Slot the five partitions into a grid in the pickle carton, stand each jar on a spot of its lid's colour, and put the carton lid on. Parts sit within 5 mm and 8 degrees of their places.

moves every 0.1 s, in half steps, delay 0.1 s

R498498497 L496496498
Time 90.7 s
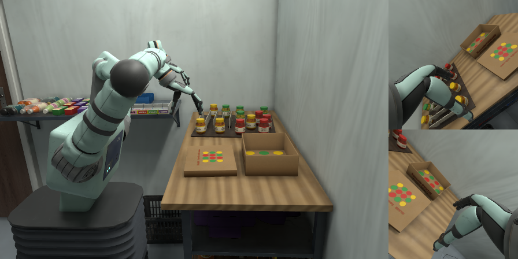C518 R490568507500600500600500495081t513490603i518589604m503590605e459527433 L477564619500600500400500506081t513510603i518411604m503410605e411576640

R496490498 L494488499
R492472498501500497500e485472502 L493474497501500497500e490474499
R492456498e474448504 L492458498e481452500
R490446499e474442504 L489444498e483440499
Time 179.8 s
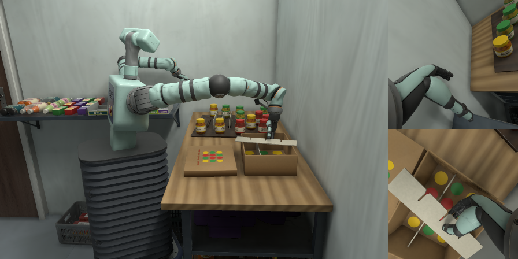C518 R575614555471550418517587547023t513522604i518557605m504557605e521554552 L482595757500600500418500443081t513510603i518411604m503410605e388545745

hold
hold
R496498498499500498500t500504500i500495500m500496500
hold
Ri500495500m500496500
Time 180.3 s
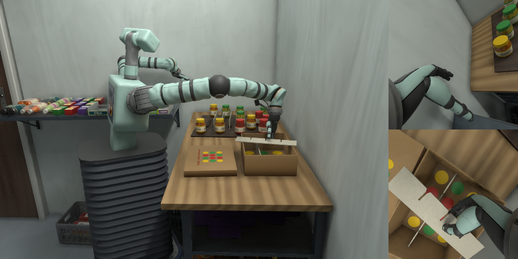C518 R574615555471550418517587547022t513522604i518556605m504557605e521554551 L482595757500600500418500443081t513510603i518411604m503410605e388545745

R499496498t500504500i500495500m500495500
Ri500495500
Rt499503500i500495500m500495500
Rt499504500i500494500m500495500
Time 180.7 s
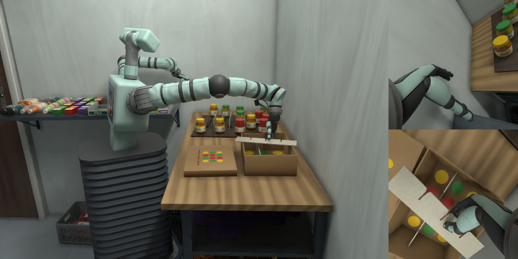C518 R575615555471550418517587547011t513527604i518550606m504551605e521554551 L482595757500600500418500443081t513510603i518411604m503410605e388545745

Ri500494500m500495500
Rt500504500i500495500m500495500
R497496499t500499500i500498499m500495500
R497486499t501505498i500495498m500500499
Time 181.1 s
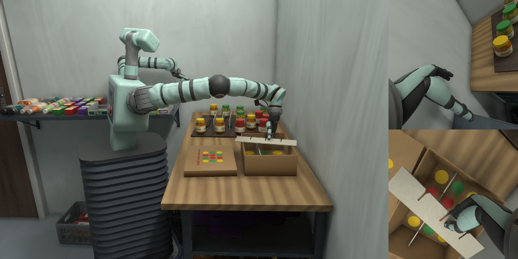C518 R575615555471550418517587547004t512529605i518545606m504545605e521554551 L482595757500600500418500443081t513510603i518411604m503410605e388545745

R496478498t501509497i499494498m500500499
R496474498t501511497i500498499
R497472499t501511497i500498499m500499500
R497470499
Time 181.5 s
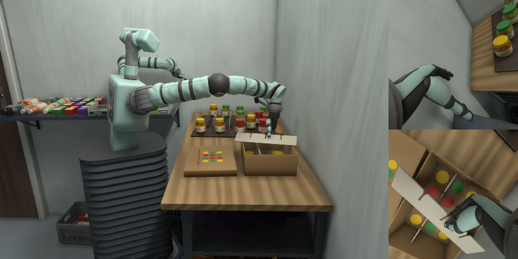C518 R574611555471550418517587547000t512529604i517541605m504544604e520552550 L482595757500600500418500443081t513510603i518411604m503410605e388545745

R499472498t501508498
R499472498
R497474499503500501500
R496480498510502496500
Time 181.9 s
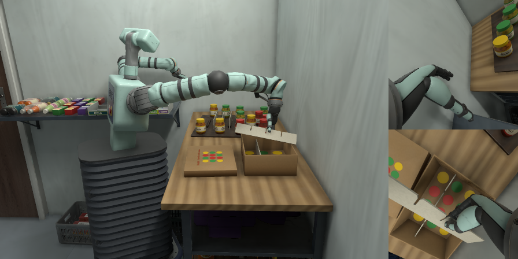C518 R575605555471550418517587547000t512530604i518540605m504544605e520550550 L482595757500600500418500443081t513510603i518411604m503410605e388545745

R497486495515506490500
R497488495520508487500
R497488495526510486500
R497488495530512483500
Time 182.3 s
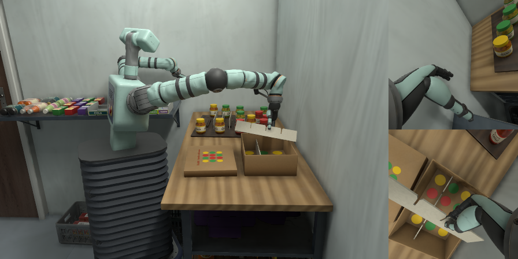C518 R574603555472560425524580555000t512530605i518540605m504544605e518547545 L482595757500600500418500443081t513510603i518411604m503410605e387545745

R497488495529512482500e478488455
R497486495529512482500t503509498i500499500m500498499e476488456
R497486495530510483500
R497486495531510482500
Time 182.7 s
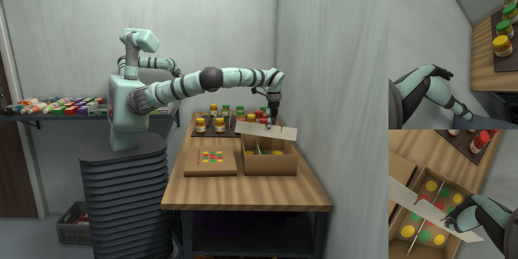C518 R574601555475578443539562568000t512530605i518540605m504544605e512544533 L482595756500600500418500443081t513510603i518411604m503410605e388546745

R496490493531512482500
R496490493530512483500
R497488495530512483500
R497488495530512483500
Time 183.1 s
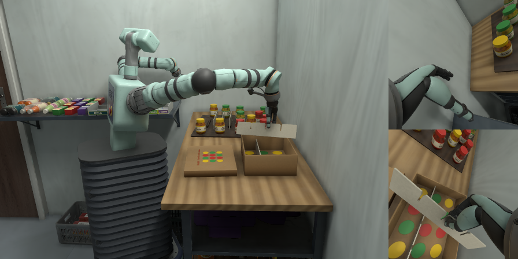C518 R574599554483592465552539576000t513531605i518543606m504544605e505545522 L482595756500600500418500443081t513510603i518411604m503410605e388545745

R497490495530510483500
R495490496527510483500
R495490496525510484500
R495490496523508488500t501507497i499496498m500497498
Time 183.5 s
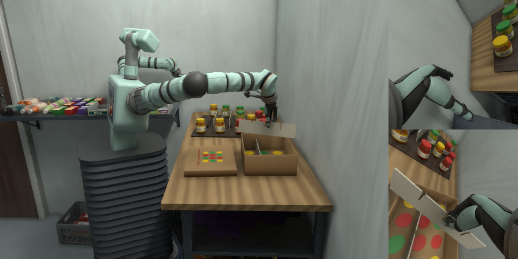C518 R574598554493599487562515577000t513531605i518543606m504544605e497546513 L482595756500600500418500443081t513510603i518411604m503410605e388545745

R497492495518506491500
hold
hold
R498498501502500499500
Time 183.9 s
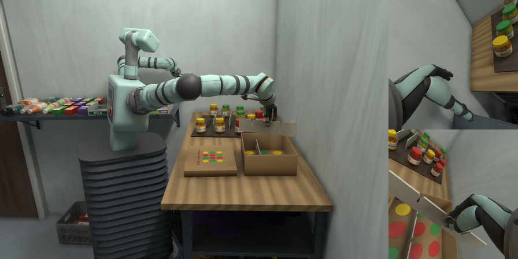C518 R574597554500600500566500575000t512530604i518541605m504543604e493547509 L482595756500600500418500443081t513510603i518411604m503410605e388545745

Ri500499500
hold
R497496499500502500500
R498498497500508500500t502507498m500499499
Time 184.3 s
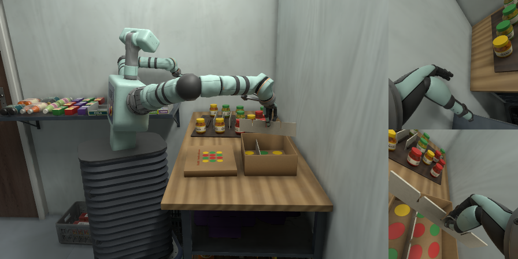C518 R574597554500600500566500575000t512530604i518542605m504543604e493547509 L482595756500600500418500443081t513510603i518411604m503410605e388545745

R500500493500516500500
R502502489500524500500t501506499m500499500
R503502486502530499500
R505502485502534499500
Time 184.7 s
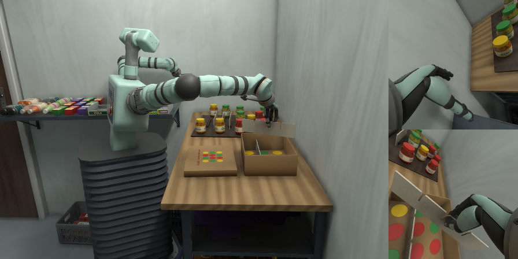C518 R575597553500600500574500567000t513531604i518542606m504544604e492547508 L482595756500600500418500443081t513510603i518411604m503410605e388545745

R503502486503534501500
R503502486503534501500t501505498
R505504485502532499500
R505504485502532499500
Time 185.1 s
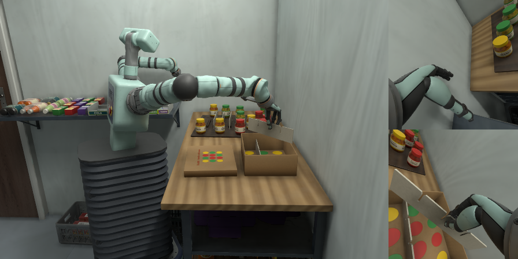C518 R576599550500600502589499545000t513531605i518542606m504544605e490546507 L482595756500600500418500443081t513510603i518411604m503410605e388545745

R503502486502534499500
R502502485500534500500
R502504485501534502500
R503504486503532501500
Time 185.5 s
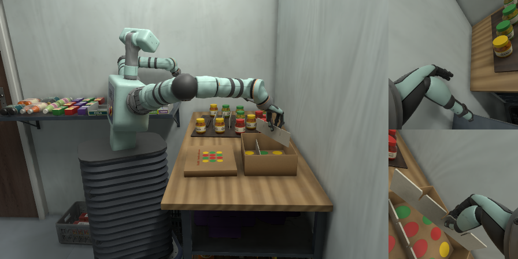C518 R578600547501600503598498522000t513531604i518542606m504544605e489546506 L482595756500600500418500443081t513510603i518411604m503410605e388545745

R504502488502530499500
R502500489500526500500
R500500493500518500500e507494507
hold
